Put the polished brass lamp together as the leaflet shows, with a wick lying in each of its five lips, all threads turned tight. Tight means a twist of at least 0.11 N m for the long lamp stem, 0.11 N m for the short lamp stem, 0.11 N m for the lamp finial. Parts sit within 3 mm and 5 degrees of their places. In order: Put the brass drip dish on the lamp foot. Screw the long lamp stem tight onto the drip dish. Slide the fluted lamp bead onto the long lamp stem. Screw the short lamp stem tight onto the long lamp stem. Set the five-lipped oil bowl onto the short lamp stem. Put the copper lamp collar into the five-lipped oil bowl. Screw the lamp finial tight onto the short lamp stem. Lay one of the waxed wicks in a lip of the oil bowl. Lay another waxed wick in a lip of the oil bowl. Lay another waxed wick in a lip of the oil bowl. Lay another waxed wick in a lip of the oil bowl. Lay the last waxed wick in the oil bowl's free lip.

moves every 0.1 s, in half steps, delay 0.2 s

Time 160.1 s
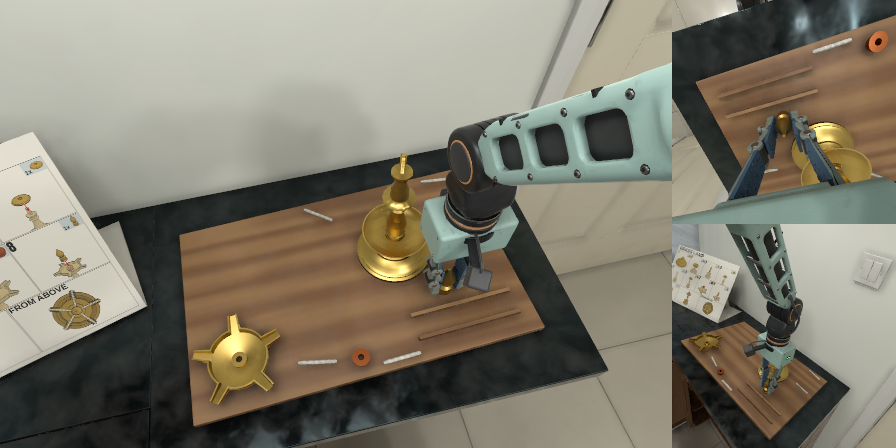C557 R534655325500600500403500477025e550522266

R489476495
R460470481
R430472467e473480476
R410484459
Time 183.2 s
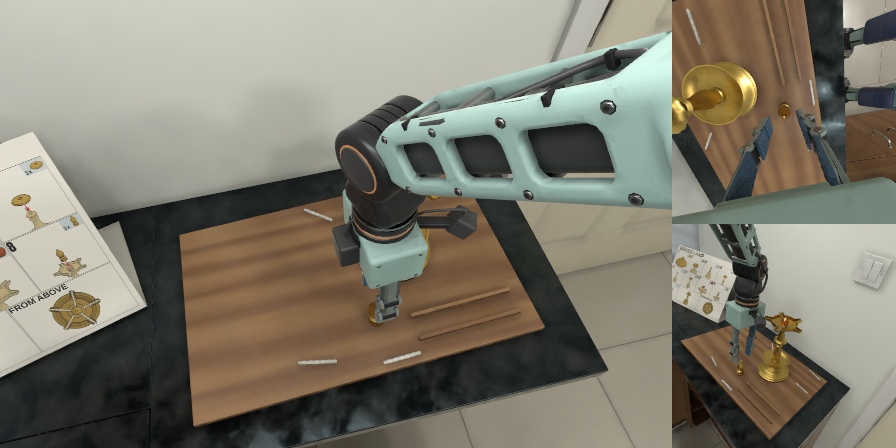C557 R507640313500600500528500404045e548516257

hold
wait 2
R500510500
R498522500
R498540500
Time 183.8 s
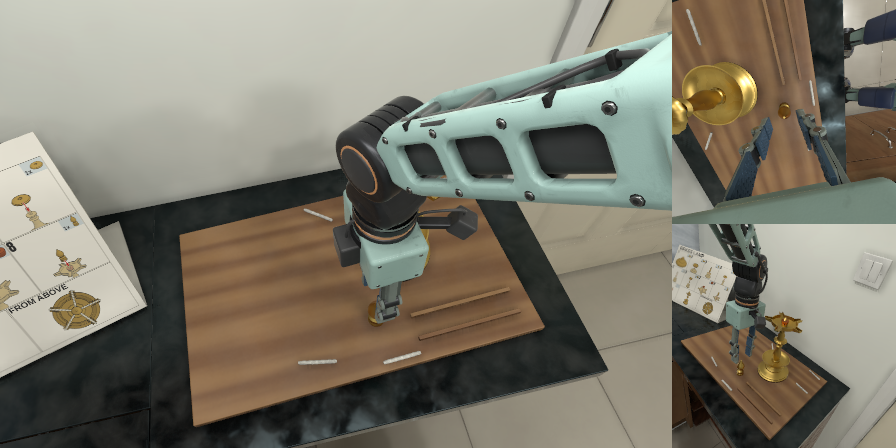C557 R507641313500600500528500404045e548516258

R500552500
R500552500e502522534
R500544500e503520529
R500530500
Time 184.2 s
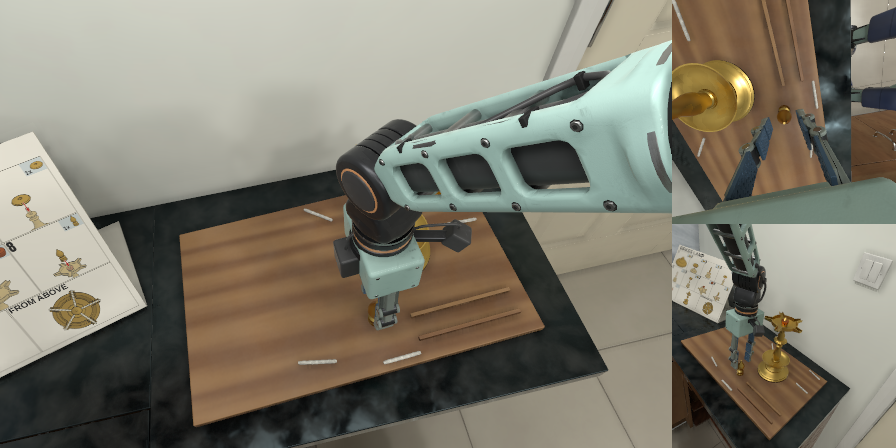C557 R507649313500600500528500404045e548520264

R500518500
R500508500
hold
hold
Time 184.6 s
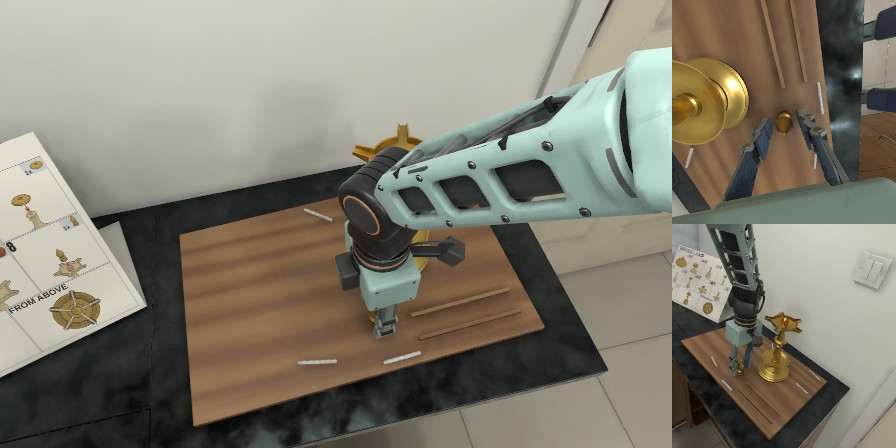C557 R507656313500600500528500404045e548523267

hold
hold
R500500500500500500467
hold
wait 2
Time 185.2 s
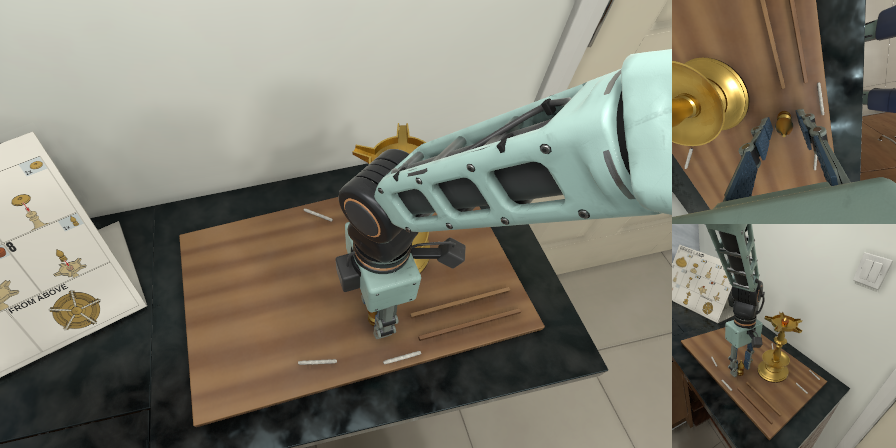C557 R507656313500600500528500404042e548522267

hold
hold
hold
hold
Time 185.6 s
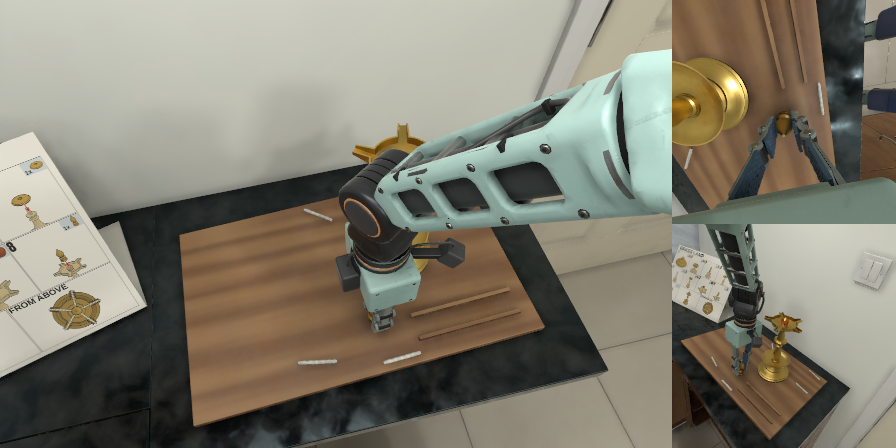C557 R507656313500600500528500404025e548523267

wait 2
R500482500
R500460500500498500500
R500426500500488500500
R500394500500474500500
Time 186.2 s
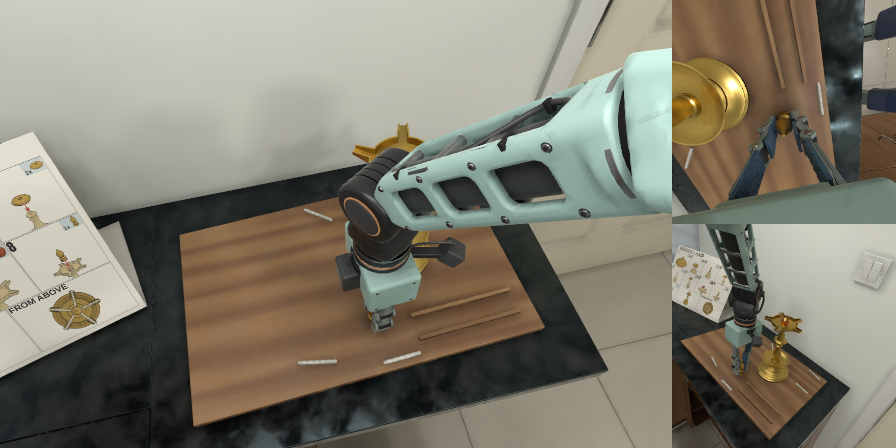C557 R507653313500600500528500404024e548521265

R500374498500458500500
R500370500500446500500
R500370504498442498500
R502372512498442498500
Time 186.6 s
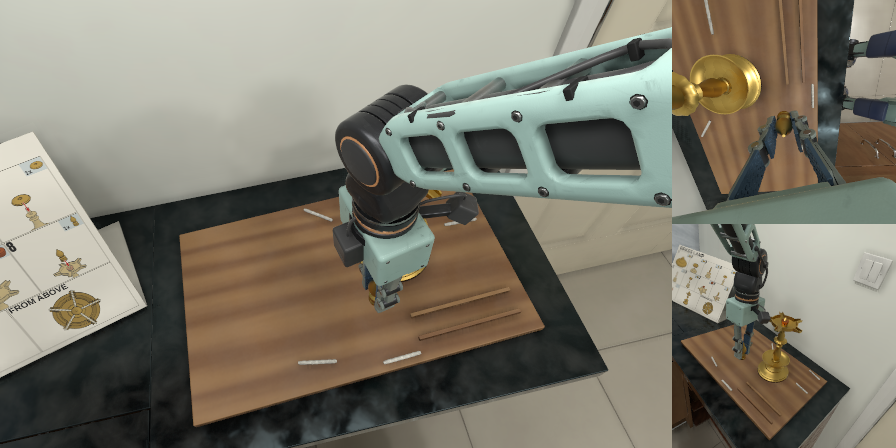C557 R507629313500600501550501414024e550512249

R506376531498440500500e518498488
R514390550498440500500
R522424579498440500500
R526454600500440500500
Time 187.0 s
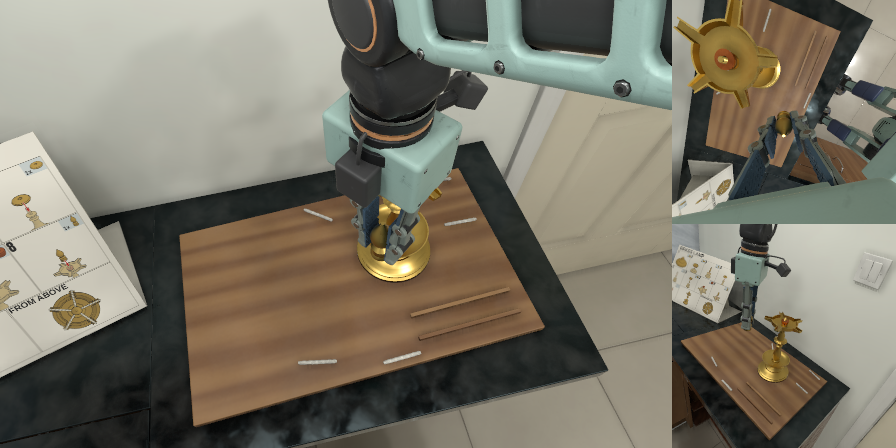C557 R508602318500600501583500444024e553511246

R526480600500444500500
R523496588502450498500
R515510556502462498500
R507518527502474500500
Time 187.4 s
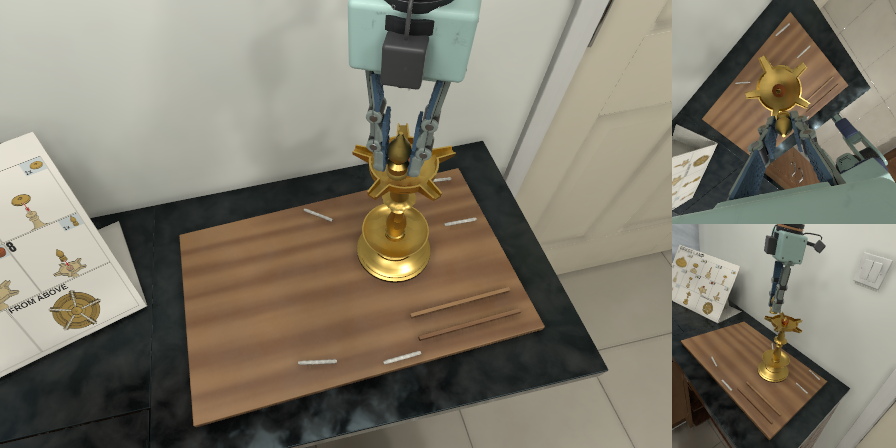C557 R514593338500600499599500484024e558522264

R501512508
R500504502502496500500
hold
hold
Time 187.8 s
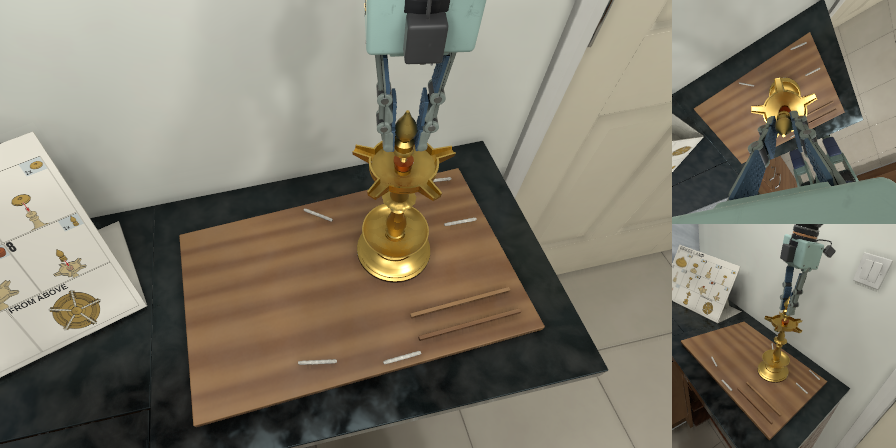C557 R515595343500600500600500500024e559525267

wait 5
R502500500
R502502498
R504506499
R502506500
